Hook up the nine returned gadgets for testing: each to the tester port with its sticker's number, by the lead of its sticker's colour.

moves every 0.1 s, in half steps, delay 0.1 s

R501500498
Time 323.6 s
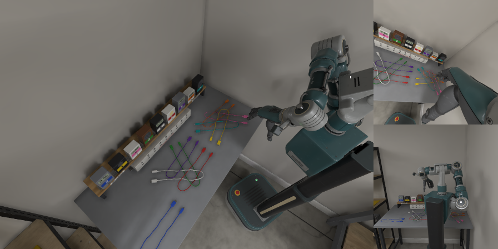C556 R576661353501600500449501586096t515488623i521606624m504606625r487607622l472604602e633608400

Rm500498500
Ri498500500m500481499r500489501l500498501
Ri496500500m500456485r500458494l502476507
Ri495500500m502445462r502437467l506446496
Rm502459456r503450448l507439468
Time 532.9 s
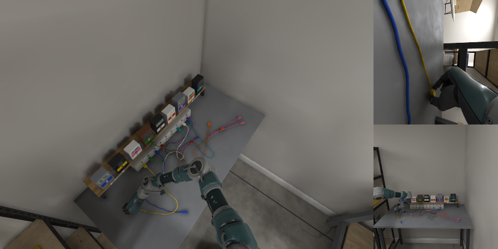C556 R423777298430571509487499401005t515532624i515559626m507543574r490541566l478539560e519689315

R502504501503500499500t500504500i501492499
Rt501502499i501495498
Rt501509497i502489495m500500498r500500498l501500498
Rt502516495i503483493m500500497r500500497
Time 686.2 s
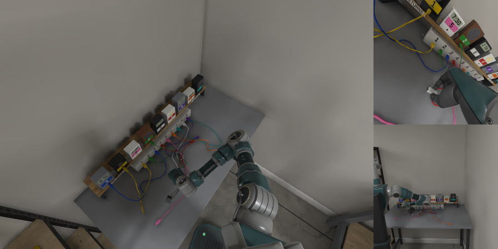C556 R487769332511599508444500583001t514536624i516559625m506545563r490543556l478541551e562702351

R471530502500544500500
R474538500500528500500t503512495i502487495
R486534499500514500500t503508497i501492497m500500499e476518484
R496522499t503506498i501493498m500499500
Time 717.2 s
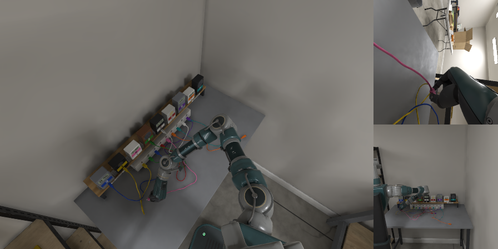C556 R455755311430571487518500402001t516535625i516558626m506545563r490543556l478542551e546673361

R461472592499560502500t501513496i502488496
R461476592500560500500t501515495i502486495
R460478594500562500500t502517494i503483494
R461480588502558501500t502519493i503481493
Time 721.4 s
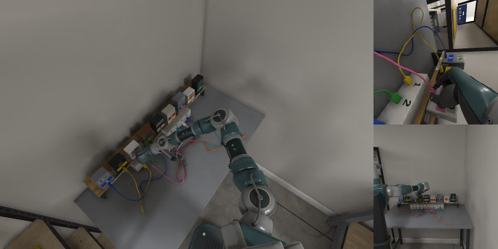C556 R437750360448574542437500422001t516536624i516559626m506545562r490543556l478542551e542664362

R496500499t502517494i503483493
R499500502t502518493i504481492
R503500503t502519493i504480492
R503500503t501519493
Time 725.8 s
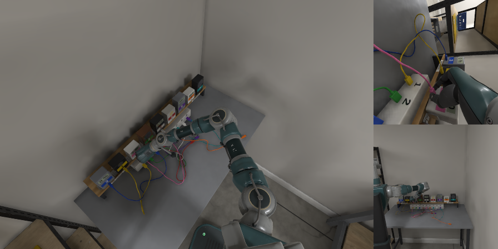C556 R437750361447576537444501417000t516536624i516558626m506545562r490543556l478542551e541664362

hold
Rt501523491i504476490
R495498502501498498500t503531485i504468483
R492496503503496499500t503532484i503467482
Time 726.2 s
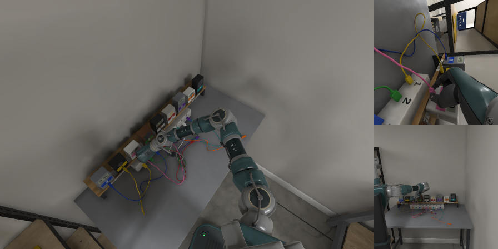C556 R437750362447577537444501417000t516537624i517558626m506545562r490543556l478542551e541664362

R491494505499496502500t504533484i505467482
R490494509497496503500t504532484
R491498507505496498500
R489500506516498493500
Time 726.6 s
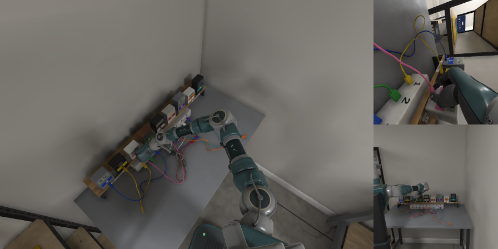C556 R437750362447577535447502415000t517537624i517558626m506545562r490543556l478542551e540665361

R488496508516500493500
R488492508508500497500
R491496512493502506500
R492502514484502513500
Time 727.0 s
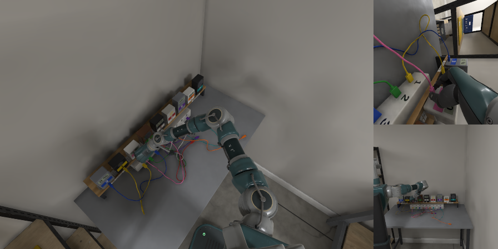C556 R436749362448577537448506415000t519538624i516558626m506545562r490543556l478542551e537662361

R494500515489502511500t499531485i506466482
R493494512500502504500
R489496511510502496500
R490500509516502491500
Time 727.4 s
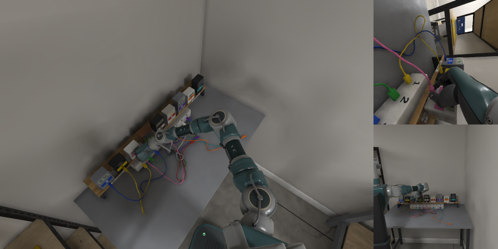C556 R436749363446577534448502415000t519538624i516559626m506545562r490543556l478542551e539665361

R492500510508502497500
R494496510499502504500
hold
Rt498530485i506465481
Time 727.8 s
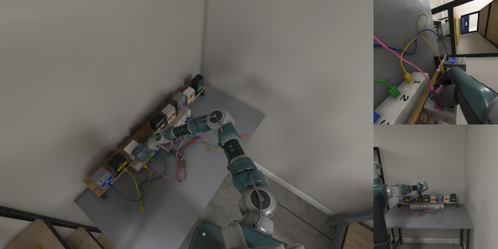C556 R435750363447577535448503414000t519538624i516559626m506545562r490543556l478542551e538664361

hold
hold
R492496510
R491496507
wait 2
R495498502501504503500
R499498497499504502500
R501498496499504502500
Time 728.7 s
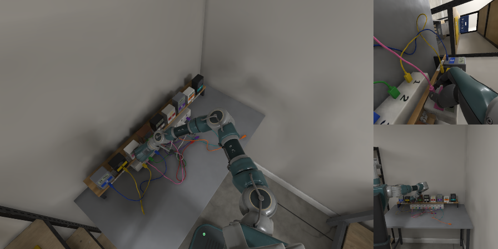C556 R435750363447577536447503415000t518538624i517559626m506545562r490543556l478542551e538664361

R502498494499504502500
R502498494
hold
hold
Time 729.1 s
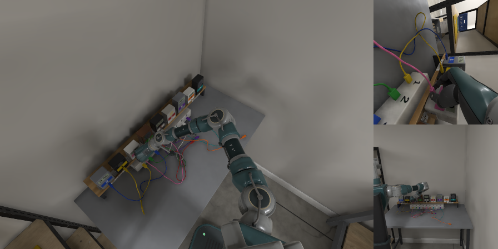C556 R436750362447577536445502416000t517538624i516559626m506545562r490543556l478542551e539664362

Rt499516494i503481492
Rt501500500i500499500
Rt500499500i500501500
Rt500499500i500502500
R501498496t500499499i500502499
Rt500498500i500502500
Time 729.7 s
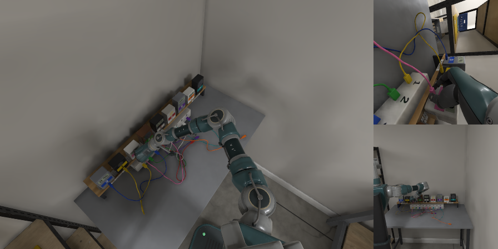C556 R436750362447577536445502416003t517535624i516561626m506545562r490543556l478542551e539664362

Rt499492500i499507500m500499504r500499504l500499503
Rt499490500r500499503
Rt499493500i499505499m500499508r500498507l501498506
Rt499497500m500500504r500499504l500499504
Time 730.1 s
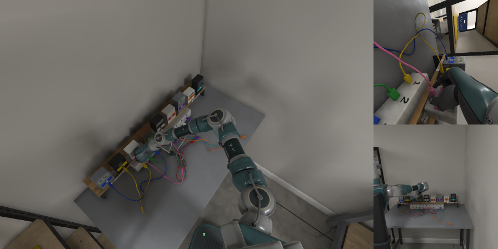C556 R436750362447577536445502416014t516527624i516567626m507544566r490542559l478541553e539664362

Rl500500503
Rm500500502r500500502l500500502
Rr500500502
Rm500500502r500500502
R507490492i500499500m500500502r500500502l501500501
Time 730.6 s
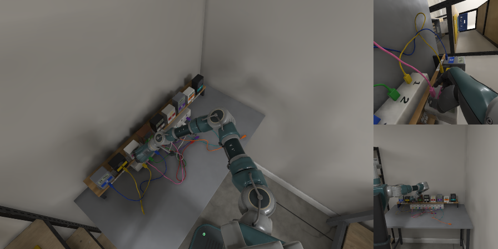C556 R436750362447577536445502416016t515525624i515569625m507543571r490541564l478540558e539664362

R517474485m500500502
R534462475502504505500m500500502
R553456459506512511500l500499501
R573462447510520517500
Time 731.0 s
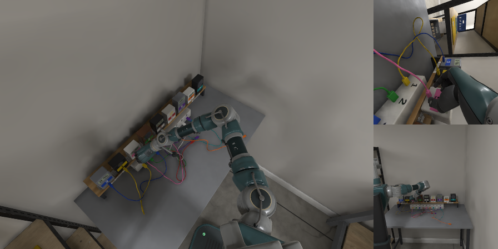C556 R442743357446574540442502419016t515525624i515568625m507543573r490541566l479539559e547657363

R583470438515526523500e580490504
R581480442517526522500e582522498
R569486452516524519500e566536496
R544492470510516513500e543530496
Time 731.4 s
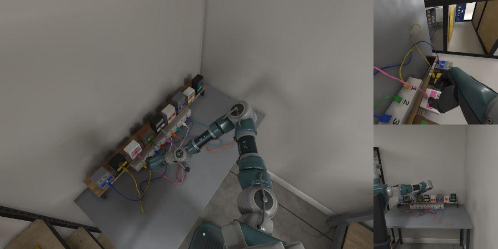C556 R459738347445560558428500431015t515525624i515568625m507543574r490541566l478539560e562659363

R517496485504508506500
hold
hold
hold
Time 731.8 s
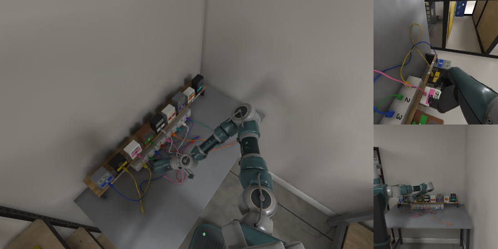C556 R461738345445558561426500433015t515525624i515568625m507543574r490541566l478539560e564661363

R503498497
hold
B499497499
B498491496
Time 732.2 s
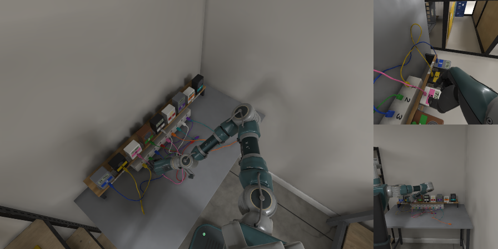C556 R461737346445558561426500433015t515525624i515568625m507543574r490541566l478539560e565661363

B497484494
B496477491
B495471489
B494466486
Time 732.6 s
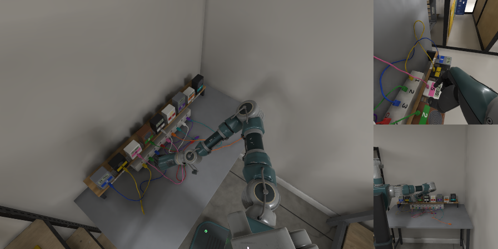C556 R469737356447558562424500435015t515525624i515568625m507543574r490541566l478539560e573661371

B493461484
B492458483
B492455482
B491453481
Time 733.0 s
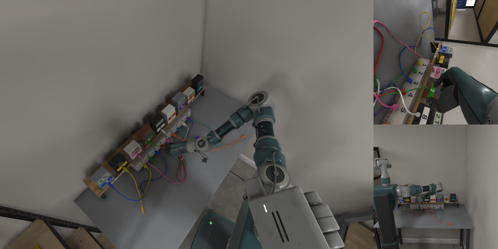C556 R485738375450558564421500439015t515525624i515568625m507543574r490541566l478539560e590661384

B491451481
B491451481
B491451480
B491453481
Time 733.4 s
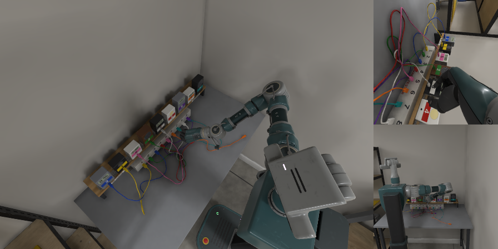C556 R505738396454558567417500444015t515525624i515568625m507543574r490541566l478539560e610661400

B491455482
B492458483
B493462484
B494467487
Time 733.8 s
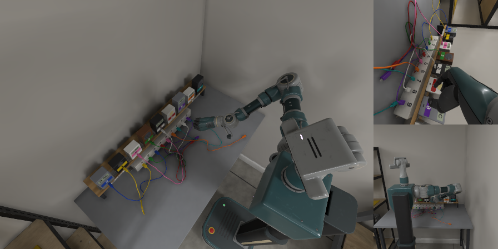C556 R524737414457558570415500448015t515525624i515568625m507543574r490541566l478539560e629661412

B495472489
B496478491
B497484493
B499490496
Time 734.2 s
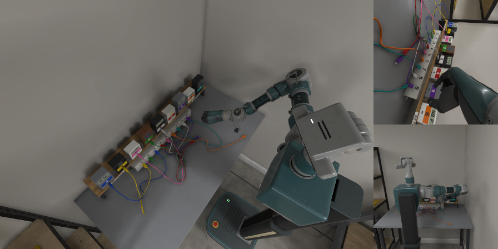C556 R535738423459558571413500450015t515525624i515568625m507543574r490541566l478539560e639661418

hold
hold
hold
hold
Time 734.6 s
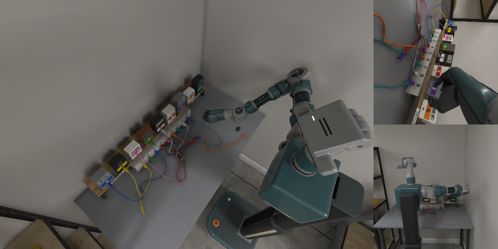C556 R535737424459558571413500450015t515525624i515568625m507543574r490541566l478539560e640661419

hold
hold
hold
hold
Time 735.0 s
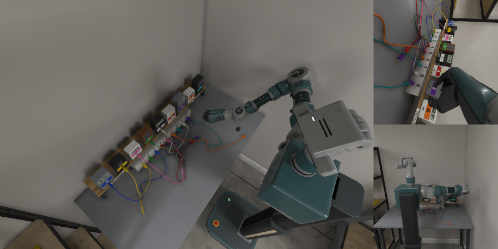C556 R536738424459558571413500451015t515525624i515568625m507543574r490541566l478539560e640661419

R493500491500512500500
R485502483498526499500e460516510
R475506475496542499500
R469510470494556498500
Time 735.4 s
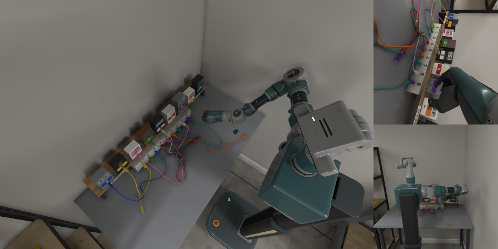C556 R533738422473559576406499467015t515525624i515568625m507543574r490541566l478539560e632663421

R464512466494566500500
R465514464494570500500
R465520464494572500500e357552482
R465530464491572501500e364554467
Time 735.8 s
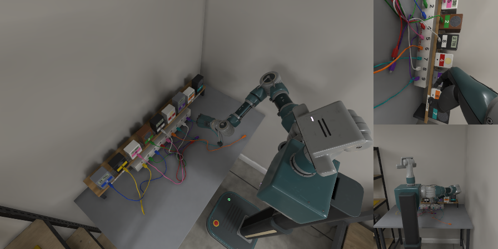C556 R527742416512563577401500515015t515525624i515568625m507543574r490541566l478539560e603673421

R464546466490572503500e371554455
R463558468492568503500e390558447
R466566471492560503500e416562445
R475566475491550505500e440562446
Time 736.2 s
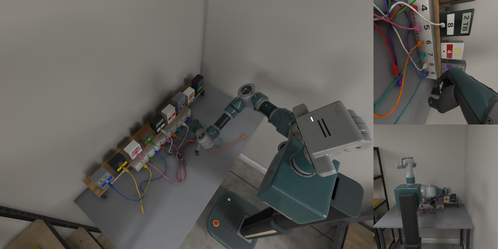C556 R521754409544568559420500560015t515525624i515568625m507543574r490541566l478539560e579685410

R485554483495536507500e462546459
R490536487498522506500
R494518493499510502500
hold
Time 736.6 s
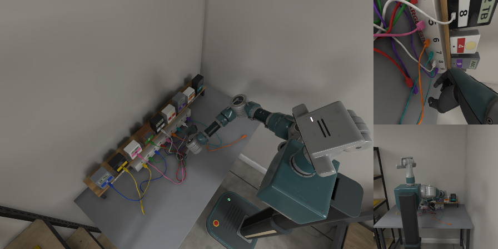C556 R519763406553570547433500574015t515525624i515568625m507543574r490541566l478539560e574692404

R501498498500500500500
hold
R501500498
R502516501500506500500
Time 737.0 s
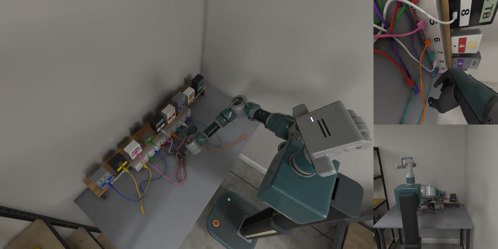C556 R519763406553571547433500574015t515525624i515568625m507543574r490541566l478539560e574692404

R503532503500512500500
R505544504500516500500
R507548505500516500500
R506544502500510500500
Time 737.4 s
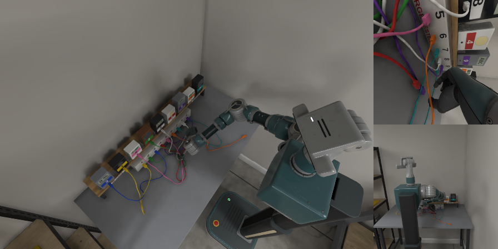C556 R520771407558570541441500581015t515525624i515568625m507543574r490541566l478539560e572698400

R502534501499504502500
R501520498
R501506498
hold
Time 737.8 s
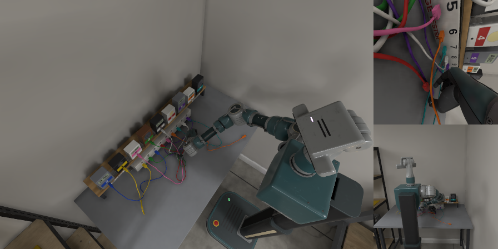C556 R520776407558571540443500582015t515525624i515568625m507543574r490541566l478539560e572700398

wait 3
R501498498
Rt500500501
hold
R501500498
hold
Rt500500499
Rt500505499i500498500
R500502496501502498500t500507499i500496500
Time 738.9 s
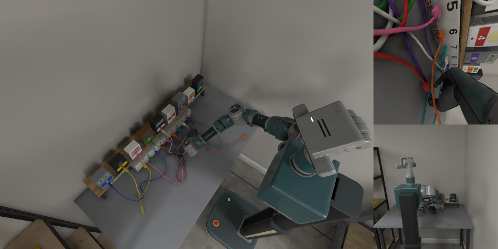C556 R520776407558571540443500582014t515526624i515568625m507543574r490541566l478539560e572700398

R500504496t500505500i500496500
R500506496t500503500i500495500
R499506497502500501500t500503500i500495500
Rt500504500i500495500
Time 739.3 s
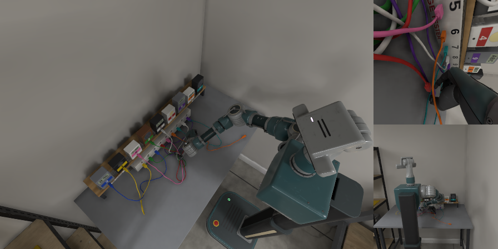C556 R520777407559570540444500583007t514531624i515563626m507543574r490541566l478539560e571701396

R501504496t501504500i501494500
Rt501504500i501493500
Rt501505500i501492499
R503502497i501491499
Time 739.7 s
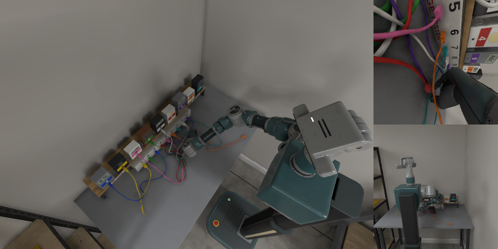C556 R519777407558570541444499583002t514535625i515561627m507543574r490541566l478539560e571701396

Rt501503499i502491498
Rt502511496i503484495m500500499r500500499l500501498
R504504495t502518494i504478492m500500497r500500497l501500497
Rt502521493i504476491l501501497
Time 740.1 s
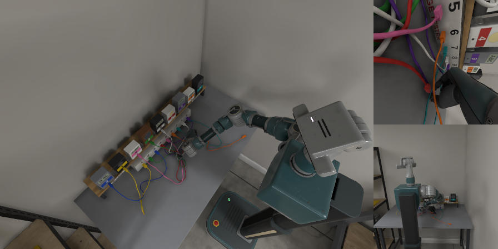C556 R520777407558570541444499583000t515536624i516558627m507543572r490541564l479539558e571701396

Rt502520493m500500497r500500497l501501497
R503502497t503521492i504474489m500500497r500500497
R513494505498498499500t503523491i504472488m500500497l500500498
R523484518499492497500i504471487m500500497r500500497l500500498
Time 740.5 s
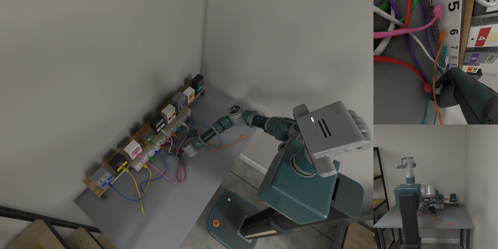C556 R520777408558570541443500582000t514536624i516558627m507543568r490541561l479540555e572701397

R536474534501480498500t503521492i504475490m500500497l500500498
R543470543501468498500t502514495i502482493m500500497r500501497l500501498
R543468548501460496500t502513496i502483494m500500497l500501498
R539468548501452496500t502512497i503484495r500501498e574444558
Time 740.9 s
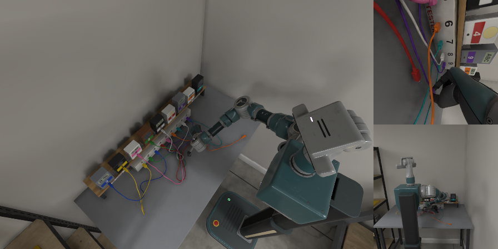C556 R528771417550569552427501568000t515535625i516558627m507544565r490541558l479541552e585694409

R530462549503446499500t501515495i503482494m500501498l500501499e581436556
R525460546502442501500t502518494i504480493r499501499l500501499e588436548
R518466535500450500500t502520493i504478491m500501499
R514474525500464500500t502522492i503475490r499501499
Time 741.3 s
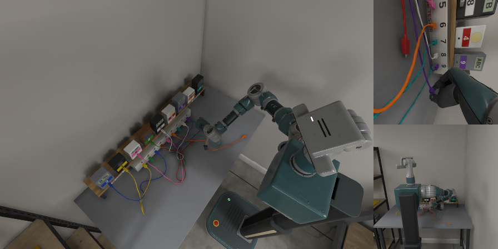C556 R533764427526569568406501535000t515536625i518558627m507545563r490542556l478542551e602681419

R506486513500482500500t503523491i503473488
Rt502525490i505472488
Rt502521492i504475490
R501498498t501514495i503482493
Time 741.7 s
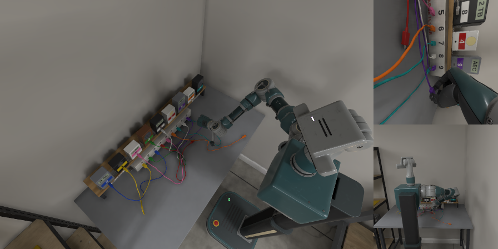C556 R533762429521569569404501528000t515536625i516558627m507545563r489543556l478542551e606679420

R501496498500498500500t501512496i502485494
R494490498500488500500
R487482499499474502500i502485495
R476472501499456502500t500514496i502483495
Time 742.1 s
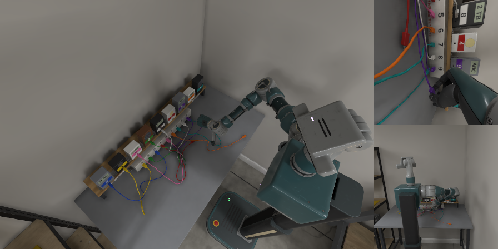C556 R531760429514569571402501519001t516535625i516558627m507545563r489543556l478542551e609677421

R469464503500442500500e545456511
R464458505500432500500t501516495i503481493e546450510
R457458506497430501500t501519493i504478491e543456506
R451462510497428501500t501521492i504477490e526464504
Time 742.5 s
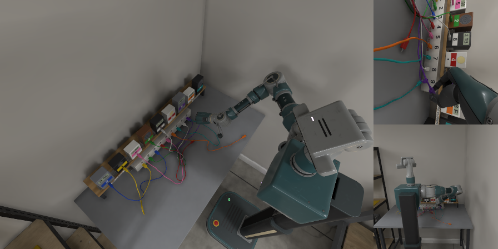C556 R522753431481570569404501473001t516535625i516557627m507545563r489543556l478542551e617668422

R445466513500428500500t501523491i504475489
R441472513500432500500t502525490i504472487
R441478513498438499500t502524490
R452484511498452499500
